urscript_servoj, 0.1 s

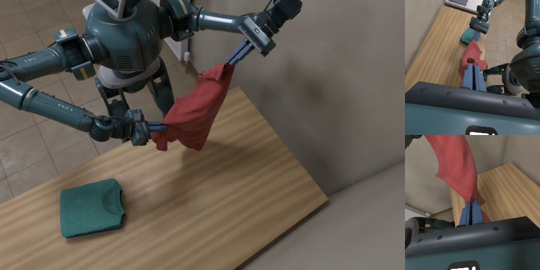R joints 143 44 -144 113 7 33 -83, 443 -71 1170, 14 85 -51, 99 -16 -1, 3. L joints 100 41 -42 76 -57 106 -29, 443 178 1368, 1 -75 -66, -100 -2 1, 3. Torso joints 429. Base. Camera 846 -243 2010, -33 29 -90, 53 85 8
servoj([2.4937, 0.7606, -2.5143, 1.9647, 0.1237, 0.5740, -1.4420]) # right
rq_move(247) # right
servoj([1.7482, 0.7111, -0.7375, 1.3269, -0.9952, 1.8537, -0.5010]) # left
rq_move(247) # left
set_torso([0.429])
set_base([0.000, 0.000, 0.0000])

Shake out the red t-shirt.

servoj([2.5858, 0.6993, -2.4950, 1.8648, -0.0215, 0.7496, -1.2402]) # right
rq_move(243) # right
servoj([1.7706, 0.7602, -0.7936, 1.3251, -0.9596, 1.8526, -0.5444]) # left
rq_move(252) # left
